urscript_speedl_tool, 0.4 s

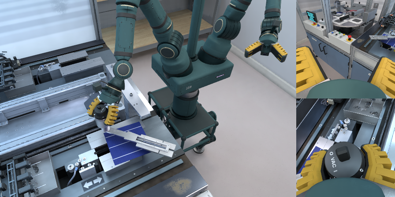R -172 649 540, -42 64 -64, -84 0 54, 54. L 453 516 738, -40 20 -89, -89 14 43, 87. Camera 813, 0 71 70, 100 -1 0

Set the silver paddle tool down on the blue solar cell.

speedl(in_tool([-0.038, -0.001, 0.032, 0.02, 0.06, 0.02]), a=5) # right
rq_move(125) # right
speedl(in_tool([0.000, 0.000, 0.000, 0.00, 0.00, 0.00]), a=5) # left
rq_move(1) # left
